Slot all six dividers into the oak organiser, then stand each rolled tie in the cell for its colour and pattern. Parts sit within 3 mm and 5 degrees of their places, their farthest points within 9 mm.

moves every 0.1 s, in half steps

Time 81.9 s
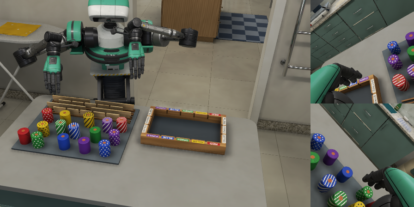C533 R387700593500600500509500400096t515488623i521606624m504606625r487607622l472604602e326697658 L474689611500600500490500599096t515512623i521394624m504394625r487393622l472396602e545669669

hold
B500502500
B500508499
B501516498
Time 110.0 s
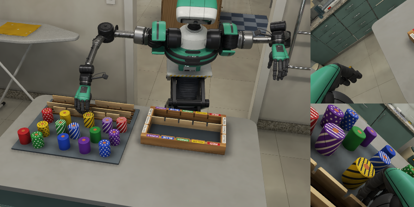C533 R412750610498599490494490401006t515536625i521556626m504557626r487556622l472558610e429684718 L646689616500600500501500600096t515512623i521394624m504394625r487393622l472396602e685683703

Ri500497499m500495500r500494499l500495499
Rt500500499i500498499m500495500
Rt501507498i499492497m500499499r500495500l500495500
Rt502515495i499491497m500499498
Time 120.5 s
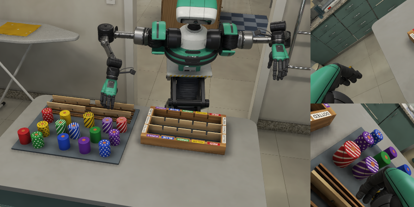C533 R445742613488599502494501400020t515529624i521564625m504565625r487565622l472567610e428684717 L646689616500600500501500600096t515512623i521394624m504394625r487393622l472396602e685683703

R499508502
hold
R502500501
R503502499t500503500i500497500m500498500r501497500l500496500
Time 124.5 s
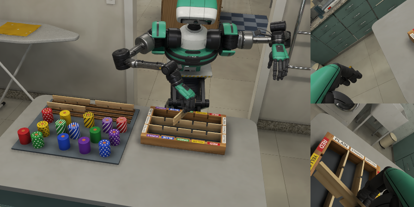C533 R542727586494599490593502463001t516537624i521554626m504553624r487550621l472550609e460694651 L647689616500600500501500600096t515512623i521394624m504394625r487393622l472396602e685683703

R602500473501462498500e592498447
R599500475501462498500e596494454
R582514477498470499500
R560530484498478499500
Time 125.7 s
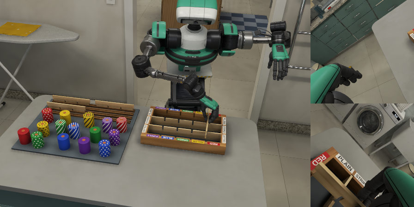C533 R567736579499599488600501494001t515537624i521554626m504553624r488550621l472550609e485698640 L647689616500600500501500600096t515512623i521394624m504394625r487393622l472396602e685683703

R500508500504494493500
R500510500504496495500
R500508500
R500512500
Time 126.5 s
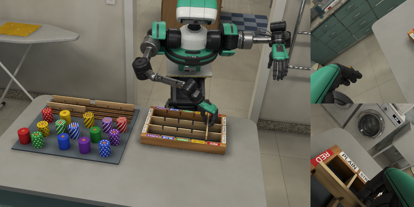C533 R567742579502600491600498497001t515538624i521554626m504553624r488550621l472550609e485702641 L647689616500600500501500600096t515512623i521394624m504394625r487393622l472396602e685683703

hold
hold
hold
hold
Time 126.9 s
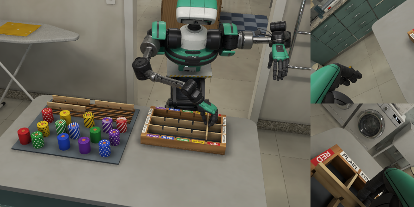C533 R567742579502600491600498497001t515537624i521554626m504553624r488550621l472550609e485702641 L647689616500600500501500600096t515512623i521394624m504394625r487393622l472396602e685683703

R500500500
R500504500
R500508500501500503500
R500512500
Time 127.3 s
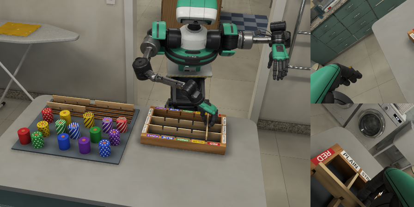C533 R567743579501600491600499497001t515537624i521554626m504553624r488550621l472550609e486702641 L646689616500600500501500600096t515512623i521394624m504394625r487393622l472396602e685683703

R502512501
R500514500
R499512502
R499512502
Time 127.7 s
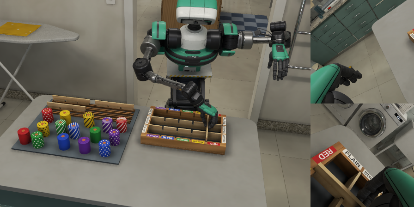C533 R567745579501600491600499497001t515537624i521554626m504553624r488550621l472550609e486703641 L647689616500600500501500600096t515512623i521394624m504394625r487393622l472396602e685683703

R500514500
R498516499
R498518499
R499498497
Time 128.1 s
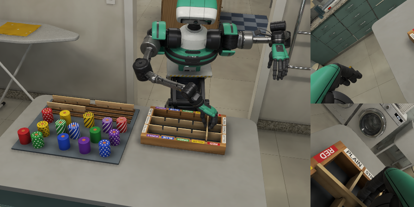C533 R567746579501600491600499497001t515537624i521554626m504553624r488550621l472550609e486704641 L646689616500600500501500600096t515512623i521394624m504394625r487393622l472396602e685683703

hold
hold
hold
hold
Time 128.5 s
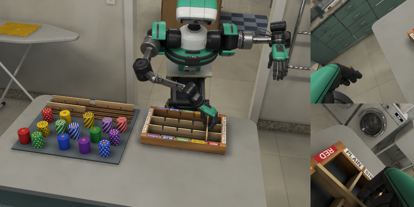C533 R567746579500600491600499497001t515537624i521554626m504553624r488550621l472550609e486704641 L647689616500600500501500600096t515512623i521394624m504394625r487393622l472396602e685683703

hold
hold
R498500499
R497500501503500499500t499517494m500498500r500498499
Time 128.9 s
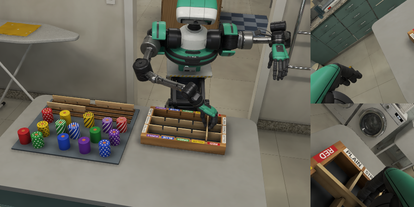C533 R567746579501600491600499497001t515537624i521554626m504553624r488550621l472550609e486704641 L647689616500600500501500600096t515512623i521394624m504394625r487393622l472396602e685683703

R494502500
R496504501504500499500
R501504498
R503506499504500499500
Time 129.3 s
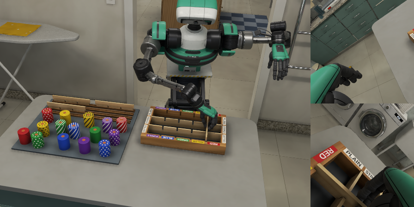C533 R567746579501600494600499497001t515538624i521554626m504553625r487550621l472550609e487704641 L647689616500600500501500600096t515512623i521394624m504394625r487393622l472396602e685683703

R498504499504500499500
R497506501504500499500
R500506500504500499500
R502508501504500499500
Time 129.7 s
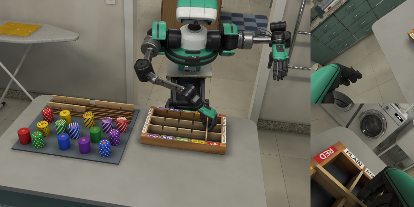C533 R567747579502600497600498496001t515538624i521554626m504553625r487550621l472550609e488704641 L647689616500600500501500600096t515512623i521394624m504394625r487393622l472396602e685683703

R501510498
R501512498
R499514497
R498514499502500501500
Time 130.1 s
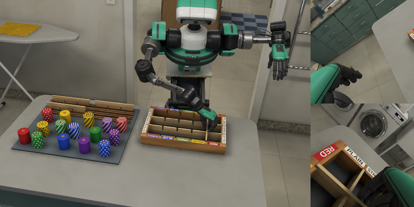C533 R567749579502600498600498496001t515538624i521554626m504553625r487551621l472550609e489705641 L647689616500600500501500600096t515512623i521394624m504394625r487393622l472396602e685683703

R498512499t499516494i499487495m500497498
R498510499
R500500500500500500500
hold
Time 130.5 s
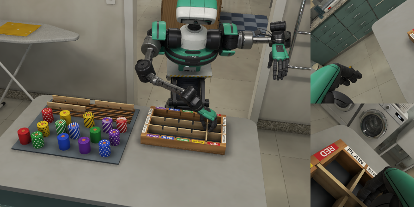C533 R567749579502600498600498496001t515538624i521554626m504553624r487551621l472550609e489705641 L647689616500600500501500600096t515512623i521394624m504394625r487393622l472396602e685683703

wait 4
Rt499515494i499488495r500498500
Rt500507498i499495498m500499499r500499500
R500502500t500499500i500501500m500501500r500500499
Rt500499500r500501499l500501500
Rt500498500i500502500m500502500r500502500l500503500
Rt500498500i500502500m500503500r500503500
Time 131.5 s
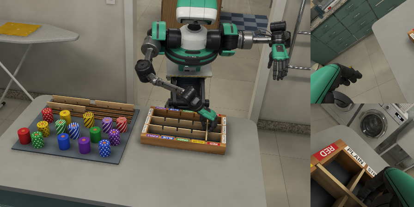C533 R567749579502600498600498496005t515535625i521556626m504554624r487552621l473550609e489705641 L647689616500600500501500600096t515512623i521394624m504394625r487393622l472396602e685683703

Rt500496500i500504500m500504500r500504500l500505501
Rt500493500i500509500m500508501r501508499l500513500
Rt500495500i500507499m500507501r500509500l501519500
Rm500506501r500509501l501520499
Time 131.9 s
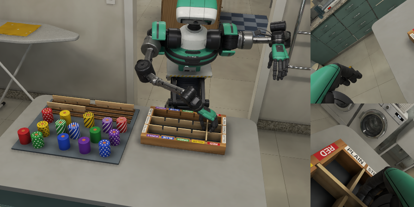C533 R567749579502600498600498496015t515531625i521562626m504560625r488557621l473558609e489706641 L646689616500600500501500600096t515512623i521394624m504394625r487393622l472396602e685683703

Rr500506501l501513499
hold
Rl500503499
hold
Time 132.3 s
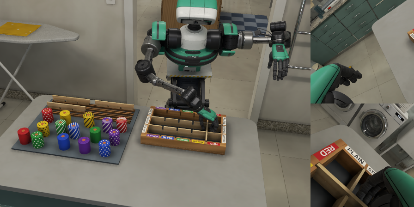C533 R567750579502600498600498496020t515529625i521564625m504564625r488565622l473574608e489706641 L647689616500600500501500600096t515512623i521394624m504394625r487393622l472396602e685683703

Rl499496501
Rl499494501
Rl499493501
R499494502
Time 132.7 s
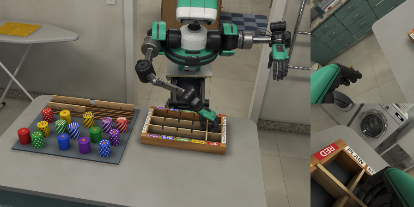C533 R567749579502600498600498496021t515529625i521564625m504564626r488565622l472569609e489706641 L647689616500600500501500600096t515512623i521394624m504394625r487393622l472396602e685683703

R499486502l500496500
R500486500l500498500
R500492500l500499500
Rl500501500
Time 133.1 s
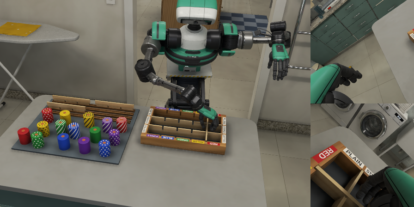C533 R567747579502600498600498496021t515529625i521564625m504564625r488565622l472566609e489705641 L647689616500600500501500600096t515512623i521394624m504394625r487393622l472396602e685683703

hold
Rt500502500i500499500m500498500r500499500l500499500
Rt500506500i500495500m500494500r500495500l500495500
R500502500
Rt500506500i500495500m500494500r500495500l501495500
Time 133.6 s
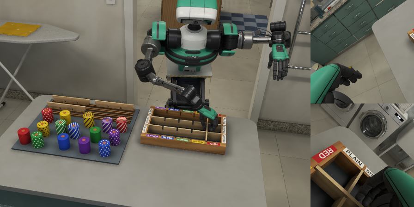C533 R567748579502600498600498496011t515534625i521560625m504559626r488561622l472562609e489705641 L647689616500600500501500600096t515512623i521394624m504394625r487393622l472396602e685683703

Rt500506500i500495500m500494500r500495500l501495500
Rt500505500i500495500m500494500r500495500l500495500
Rt500501500i500495500m500494500r500494500l500496500
Rt500500499i500495500r500494500l500496500
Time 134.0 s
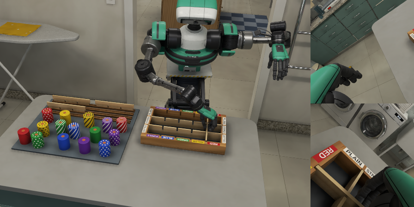C533 R567748579502600498600498496004t515536625i521556626m503553626r488555622l472557609e489705641 L646689616500600500501500600096t515512623i521394624m504394625r487393622l472396602e685683703

Rt500507498i499498499m501498499r500493500l500494500
Rt501515496i499496498m501498498
Rt502521492i499493496m501497497
Rm500496498r500497498
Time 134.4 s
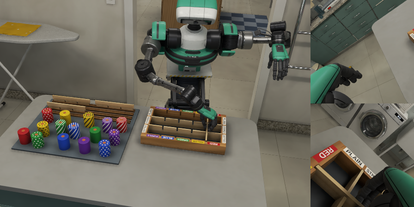C533 R567748579502600498600498496001t515538624i521555625m504553625r487551623l472551609e489705641 L646689616500600500501500600096t515512623i521394624m504394625r487393622l472396602e685683703

Rt502519493i500491497m500494498r501495498l500499500
hold
Rm500494497
Rt501519493
hold
R499498502
hold
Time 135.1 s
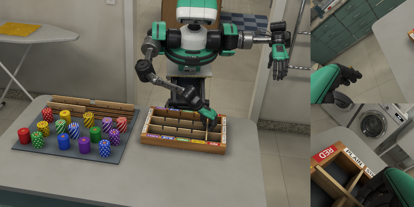C533 R567748579502600498600498497001t515538625i522555625m503552625r487550623l472551609e489705641 L647689616500600500501500600096t515512623i521394624m504394625r487393622l472396602e685683703

hold
R501500503
R501504503
R499508502
R500512500
R500516500
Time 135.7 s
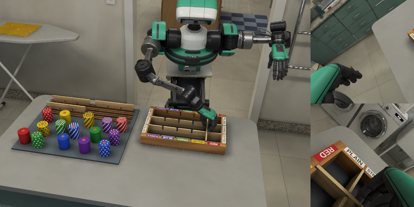C533 R567749579502600498600498497001t515538625i522555625m503552625r487550622l472551609e489705641 L646689616500600500501500600096t515512623i521394624m504394625r487393622l472396602e685683703

R499516502
R499512502m501496498
hold
R500500500
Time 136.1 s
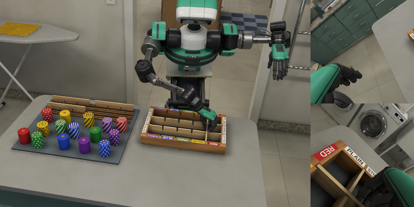C533 R567749579502600498600497496001t515538625i522555625m504552625r487550622l472551609e489706641 L646689616500600500501500600096t515512623i521394624m504394625r487393622l472396602e685683703

hold
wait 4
Rt500510497i499496498m500498499r500498499
Rt500501500i500500501m500499500r500500501
Rt500499500i500501500m500501500r500501500l500501500
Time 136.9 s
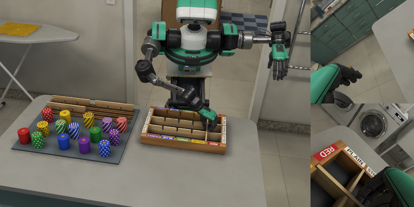C533 R567749579502600498600498496003t515537625i522556626m504553626r487550623l472551609e489706641 L647689616500600500501500600096t515512623i521394624m504394625r487393622l472396602e685683703

Rt500499500i500502500m500502500r500502500l500502500
Rt500498499i500502499m500503499r500503500l500503500
Rt500498500i500503500m500503500r500503500l500504500
R500500500t500492499i500508500m500509500r501511500l499511500
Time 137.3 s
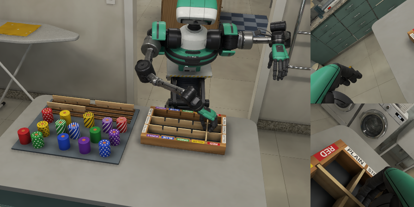C533 R567749579502600498600498496008t515534625i522558626m504556625r487554623l472554609e489706641 L647689616500600500501500600096t515512623i521394624m504394625r487393622l472396602e685683703

Rt500494500i500507500m500509500r501509499l500512500
Rm500507500r500508499
Rt500499500r500505499l501506500
hold
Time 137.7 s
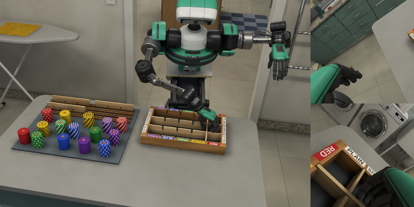C533 R567749579502600498600498496020t515529625i522564625m504564625r488563622l472566609e489706641 L647689616500600500501500600096t515512623i521394624m504394625r487393622l472396602e685683703

hold
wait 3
Ri499500500
R499486502
R499466502
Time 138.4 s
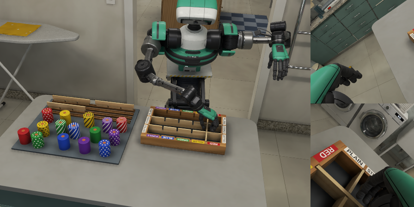C533 R567747579502600498600498496020t515529624i521565625m504564625r488565622l473567609e489705641 L647689616500600500501500600096t515512623i521394624m504394625r487393622l472396602e685683703

R488442504500504500500
R470428513499512502500
R443436525499522502500
R418466536499530502500e397488535
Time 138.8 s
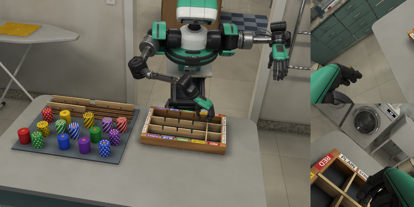C533 R559735582501600497599499485020t515529624i521565625m504564625r488565622l473567609e480701642 L647689616500600500501500600096t515512623i521394624m504394625r487393622l472396602e685683703

R403490543499536502500
R400498544501538503500
R400500544501538503500
R401500543501538504500
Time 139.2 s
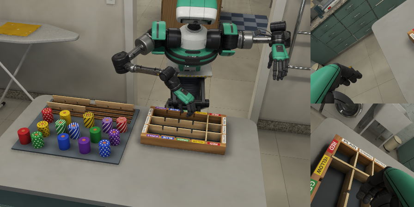C533 R538734592498600496591500458020t515529624i521565625m504564625r488565622l473567609e457701654 L646689616500600500501500600096t515512623i521394624m504394625r487393622l472396602e685683703

R400500544499538504500
R400500544499538504500e424480580
R400498544501538503500e431474584
R401498543501538503500
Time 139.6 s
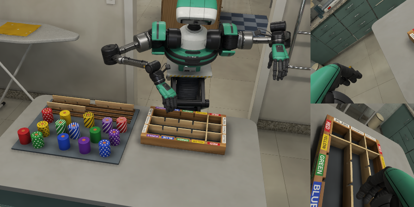C533 R516734601496600497575501434020t515529624i521565625m504564625r488565622l473567609e440697672 L646689616500600500501500600096t515512623i521394624m504394625r487393622l472396602e685683703

R401498543501538504500
R401500543501538504500
R401500543499538504500
R401500543499538504500
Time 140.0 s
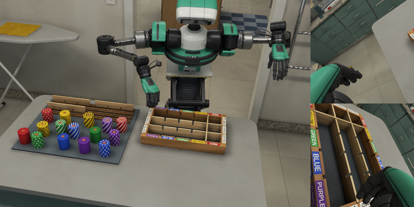C533 R498734609493600497557502418020t515529624i521565625m504564625r488565622l473567609e431691692 L647689616500600500501500600096t515512623i521394624m504394625r487393622l472396602e685683703

R401500543501538503500
R401500543501540503500
R400498544499540504500
R400498544499538504500
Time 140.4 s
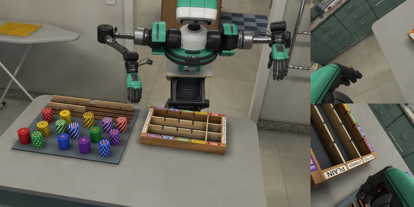C533 R474734619490599499528502404020t515529624i521565625m504564625r488565622l473567609e428684713 L646689616500600500501500600096t515512623i521394624m504394625r487393622l472396602e685683703

R401500543501538504500e510472582
R401500543501538503500e514480577
R409508539499534502500e517480567
R421524534499530504500
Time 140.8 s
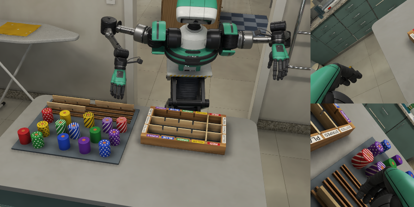C533 R454735628489599501502501400020t515529624i521565625m504564625r488565622l473567609e431678730 L646689616500600500501500600096t515512623i521394624m504394625r487393622l472396602e685683703

R445538524501522503500
R471542511501512503500
R490536505
R497520501
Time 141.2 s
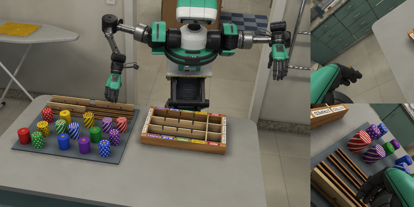C533 R448743630488599503494502400020t515529624i521565625m504564625r488565622l473567609e432676733 L646689616500600500501500600096t515512623i521394624m504394625r487393622l472396602e685683703

hold
hold
hold
R501512498498500499500t500505500i500495500m500495500r500495500l500495500
R501524498
